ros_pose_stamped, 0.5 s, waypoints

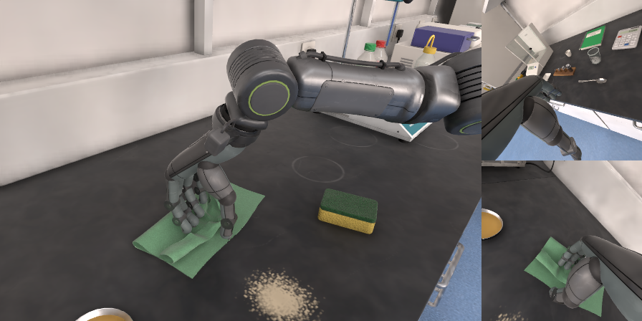R 443 -549 33, -19 12 -97, 83 -51 -22, 51, tips 18 21 148, 25 90 149, 5 90 149, -15 91 145, -33 93 130. L 729 265 172, 0 0 -100, -100 0 0, 114, tips 18 13 147, 25 -124 148, 5 -124 149, -15 -125 145, -33 -123 122. Camera 438 -117 391, -8 -87 -49, -100 6 6
right_pose: {position: {x: 0.4434, y: -0.5488, z: 0.0332}, orientation: {x: -0.867, y: -0.486, z: 0.055, w: 0.098}}
right_gripper: {position: 0.0515}
right_thumb: {thumb_x: 0.0181, thumb_y: 0.0208, thumb_z: 0.1475}
right_index: {index_x: 0.0246, index_y: 0.0901, index_z: 0.1493}
right_middle: {middle_x: 0.0047, middle_y: 0.0901, middle_z: 0.1487}
right_ring: {ring_x: -0.0150, ring_y: 0.0908, ring_z: 0.1447}
right_little: {little_x: -0.0331, little_y: 0.0927, little_z: 0.1301}
left_pose: {position: {x: 0.7286, y: 0.2648, z: 0.1718}, orientation: {x: 0.707, y: -0.707, z: -0.001, w: 0.000}}
left_gripper: {position: 0.1142}
left_thumb: {thumb_x: 0.0179, thumb_y: 0.0126, thumb_z: 0.1470}
left_index: {index_x: 0.0251, index_y: -0.1241, index_z: 0.1484}
left_middle: {middle_x: 0.0048, middle_y: -0.1245, middle_z: 0.1491}
left_ring: {ring_x: -0.0149, ring_y: -0.1253, ring_z: 0.1446}
left_little: {little_x: -0.0334, little_y: -0.1229, little_z: 0.1224}

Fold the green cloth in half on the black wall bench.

right_pose: {position: {x: 0.4195, y: -0.4893, z: 0.0348}, orientation: {x: -0.866, y: -0.487, z: 0.055, w: 0.099}}
right_thumb: {thumb_x: 0.0182, thumb_y: 0.0206, thumb_z: 0.1476}
right_index: {index_x: 0.0245, index_y: 0.0901, index_z: 0.1491}
right_ring: {ring_x: -0.0149, ring_y: 0.0909, ring_z: 0.1445}
right_little: {little_x: -0.0330, little_y: 0.0929, little_z: 0.1301}
left_pose: {position: {x: 0.7287, y: 0.2645, z: 0.1719}, orientation: {x: 0.707, y: -0.707, z: -0.001, w: 0.000}}
